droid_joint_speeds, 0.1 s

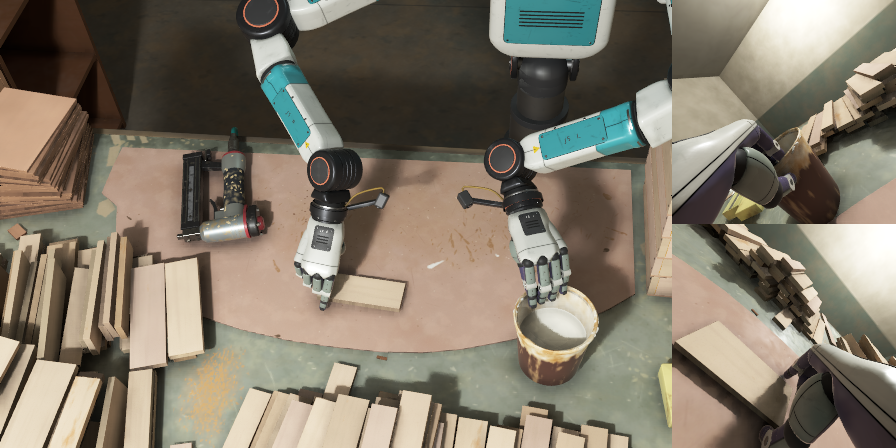R joints 64 68 -81 104 40 -53 56, 542 -358 19, -1 -10 -100, 100 -8 0, 42, tips 14 5 122, 15 89 122, 6 36 87, -9 32 79, -18 32 71. L joints 98 8 -120 100 29 -95 126, 593 -5 112, 46 16 -87, -82 -30 -49, 3, tips 15 -39 121, 21 -61 122, 5 -53 123, -13 -55 120, -28 -67 107. Torso joints 382. Camera 1421 -68 1323, -61 -18 -78, -17 98 -10

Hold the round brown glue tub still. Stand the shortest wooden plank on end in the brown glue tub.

[0.00, 0.00, 0.00, 0.00, 0.00, 0.00, 0.00, 0.57, 0.000, 0.010, -0.004, 0.000, -0.015, 0.000, 0.000, 0.000, 0.000, 0.000, 0.000, 0.000, 0.000, 0.000, 0.000, 0.00, 0.00, 0.00, 0.00, 0.00, 0.00, 0.00, 1.00, 0.000, 0.000, 0.000, 0.000, 0.000, 0.000, 0.000, 0.000, 0.000, 0.000, 0.000, 0.000, 0.000, 0.000, 0.000, 0.000]
